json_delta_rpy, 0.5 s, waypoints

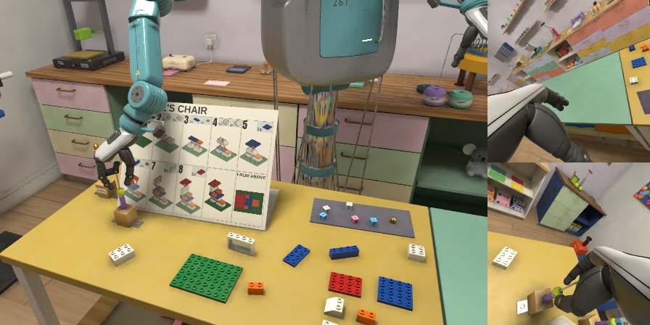R 235 -700 121, 0 0 -100, 9 -100 0, 11, tips 15 28 124, 15 66 125, 7 42 71. L 400 170 349, 0 0 -100, -100 0 0, 96, tips 15 12 123, 21 -106 124, 4 -106 125. Base. Camera 1034 -637 580, -83 27 -49, 32 95 -2

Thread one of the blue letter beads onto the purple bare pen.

{"right": {"position": {"x": 7.0, "y": 14.0, "z": 61.0}, "rotation": {"roll": 0.1, "pitch": 0.1, "yaw": -0.1}, "grip": 0.12, "thumb": {"thumb_x": 0.2, "thumb_y": 0.2, "thumb_z": 0.0}, "index": {"index_x": 0.0, "index_y": -0.4, "index_z": -0.1}, "middle": {"middle_x": 0.0, "middle_y": 0.2, "middle_z": 2.0}}, "left": {"position": {"x": 0.0, "y": 0.2, "z": 0.0}}, "base": {"forward": 0.1, "left": 0.0, "turn_left": 0.0}}
